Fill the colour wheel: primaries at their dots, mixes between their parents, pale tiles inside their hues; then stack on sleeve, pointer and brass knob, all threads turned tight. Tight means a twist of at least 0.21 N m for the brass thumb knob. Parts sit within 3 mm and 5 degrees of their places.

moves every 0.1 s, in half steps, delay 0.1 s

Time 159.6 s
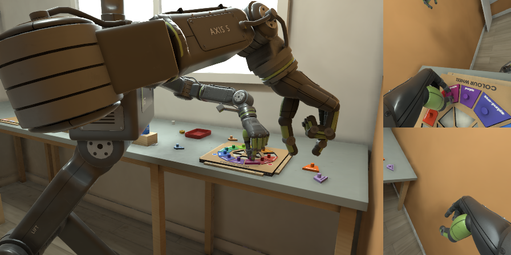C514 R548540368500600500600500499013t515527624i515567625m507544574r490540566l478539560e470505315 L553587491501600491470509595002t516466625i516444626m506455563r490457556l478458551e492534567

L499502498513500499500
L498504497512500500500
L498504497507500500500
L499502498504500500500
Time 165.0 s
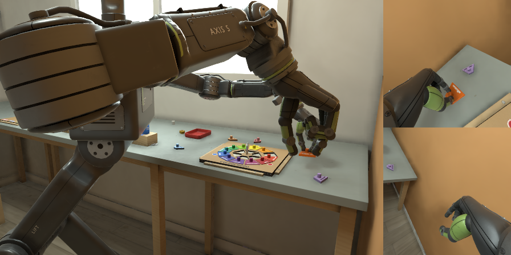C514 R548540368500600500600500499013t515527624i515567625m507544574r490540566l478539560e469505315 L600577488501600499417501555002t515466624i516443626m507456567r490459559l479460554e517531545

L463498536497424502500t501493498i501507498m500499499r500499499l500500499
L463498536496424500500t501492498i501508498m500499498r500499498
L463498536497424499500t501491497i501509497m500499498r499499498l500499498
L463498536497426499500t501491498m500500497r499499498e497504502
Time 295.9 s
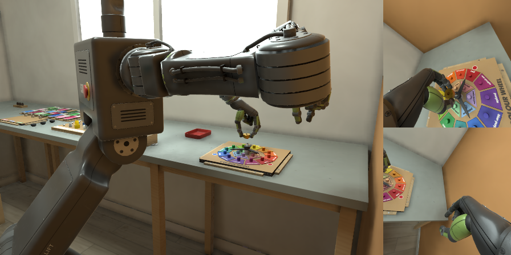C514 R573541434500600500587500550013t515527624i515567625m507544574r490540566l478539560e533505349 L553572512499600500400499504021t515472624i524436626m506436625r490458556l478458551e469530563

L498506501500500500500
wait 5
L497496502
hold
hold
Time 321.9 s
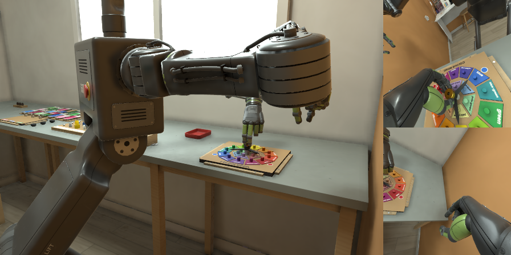C514 R573541434500600500587500550013t515527624i515567625m507544574r490540566l478539560e533505349 L553579512500600499526501597020t514472624i524437624m506438625r490457556l478458551e490524544

Lt500502500i500497500m500497500
Lt500503500i500495500m500495500
Lt500506500i500493500m500490500r500501502l500501501
Lt501506500m500492500r500500504l501503503
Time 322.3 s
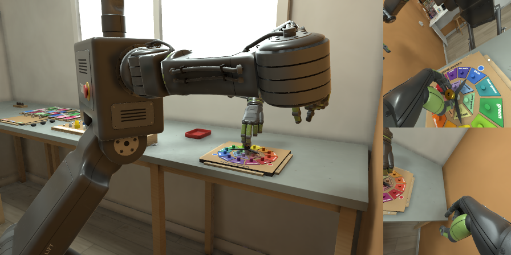C514 R573540434500600500587500550013t515527624i515567625m507544574r490540566l478539560e533505349 L553578511500600500532500595027t514476624i524433625m506435625r490457556l478458551e491523542

Lt501504500i500496500r500501505l500502505
Lt501501501i500498501r500501503
L497498502500484500500r500503504l500500502
L497498502500456500500t500499500l501500502e469504546
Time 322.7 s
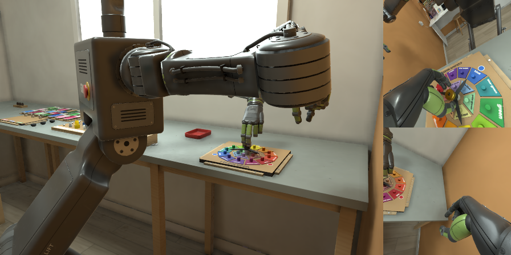C514 R573540434500600500587500550013t515527624i515567625m507544574r490540566l478539560e533505349 L553578511500600500532500595039t515481624i524427625m506427625r490458561l478461555e491523542

L498498504500430500500r500501503
L498498504498412501500r500500502l500500502e436502576
L497498502498406501500r500500502l500500502
L496498500500408500500
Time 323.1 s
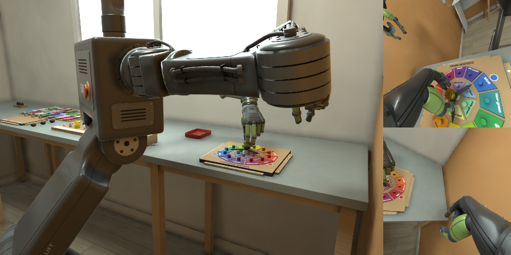C514 R573540434500600500587500550013t515527624i515567625m507544574r490540566l478539560e533505349 L553579512500600500486500599038t515480624i524427626m506427625r490460565l479461557e482524554

L497498499499414498500l501500501e457472544
L497498499497422499500
L498498501498428501500r500499500l500500501
L498498501498430501500e489486509
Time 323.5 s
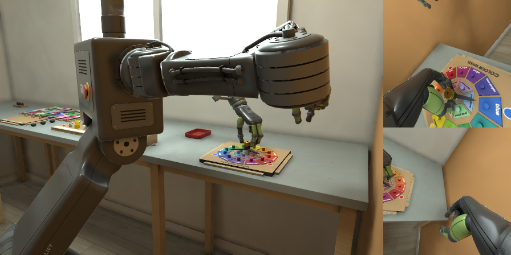C514 R573541434500600500587500550013t515527624i515567625m507544574r490540566l478539560e533506349 L553579512500600500430500571038t515480624i524427626m506427625r490460566l479461559e472519565

L497500502500432500500
L497500502500430500500
L497498502500426500500
L498496501500416500500
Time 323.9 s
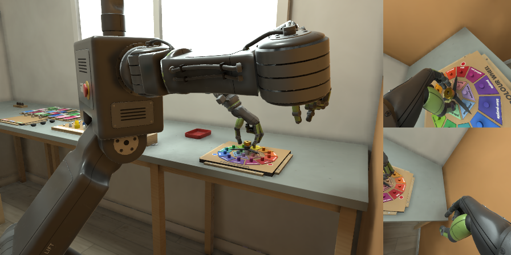C514 R573541434500600500587500550013t515527624i515567625m507544574r490540566l478539560e533505349 L553579512500600500404500528038t515480624i524427626m506427625r490460566l478461560e470517566

L501498502500406500500e539516467
L501498502500400500500
L498496501500400500500
L498496501501400502500e557514436
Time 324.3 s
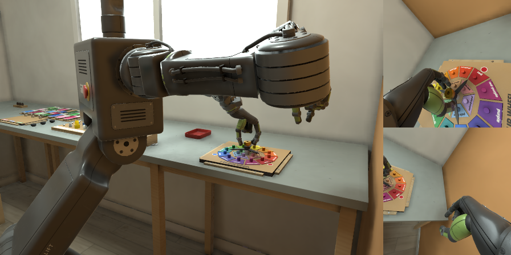C514 R573541434500600500587500550013t515527624i515567625m507544574r490540566l478539560e533506349 L553579512500600499408500462038t515480624i524427626m506427625r490460566l478461560e478520559

L498498501501400502500
L497496499501400502500
L495498499499400503500t500495500i500506500m500504501e552498423
L493498497499402503500e549466426
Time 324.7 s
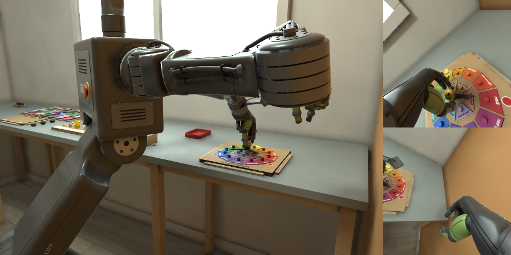C514 R573541434500600500587500550013t515527624i515567625m507544574r490540566l478539560e533505349 L553578512501600499458500409038t515480624i524427626m506427625r490460566l478461560e489525545

L496494498501412502500i500506500m500505500
L497494499501438502500t500496500i500506500m500506500e522494452
L496500500500464500500t500496500i500506500m500506500
L497498502500486500500t500496500i500501500m500505500
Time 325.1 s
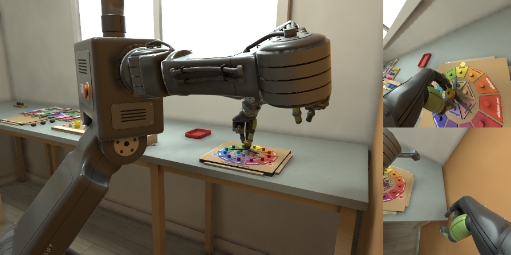C514 R573541434500600500587500550013t515527624i515567625m507544574r490540566l478539560e533505349 L553578512500600500518500402026t515475624i524434626m506433625r490460566l478461560e497521532

L496498500500496500500t500501500m500506500
Lt501494499i499506499m500503499l500500499
Lt501486496i498511497m500505497r500500497l501500497
Lt501482495i498511497m499506496
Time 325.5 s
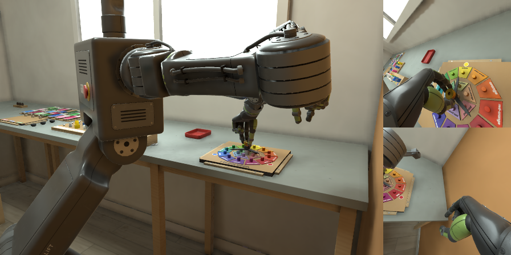C514 R573540434500600500587500550013t515527624i515567625m507544574r490540566l478539560e533505349 L553578512500600500525500403023t515474625i524436626m507437626r490460566l478461560e497521531

Lr500500497l501499497
L497498499500512500500i498511497m500507498r500500497l501500498
L498498501500538500500r500500497l500500498e491486524
L497500502499564498500t502482495i498513496m500508497r500500497l500500498e486464543
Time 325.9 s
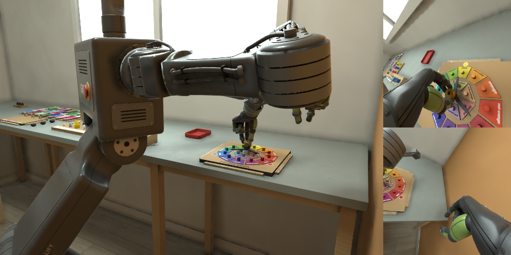C514 R573541434500600500587500550013t515527624i515567625m507544574r490540566l478539560e533505349 L553578512500600500522500402020t515472624i524436626m506437625r490460562l479460556e497521531

L498502504499584498500t502484496i498511497r500500497l500500498
L498502504500594500500l500499498
L498502501500598500500t501481494i498512496r500499498l500499498
L498504501500600500500t501478494i498513496m500508497
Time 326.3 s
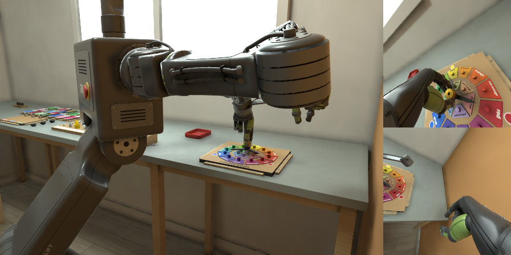C514 R573540434500600500587500550013t515527624i515567625m507544574r490540566l478539560e533505349 L553578512501600500465500406020t516473624i524437626m506438625r490460559l479460553e492514543

L498504501500600500500t501476492i498514495m499509496r499499498l500499499
L498504501498600501500r499499499l500499499e443488564
L498504501497598499500
L497504502499594498500r500498499e452486545
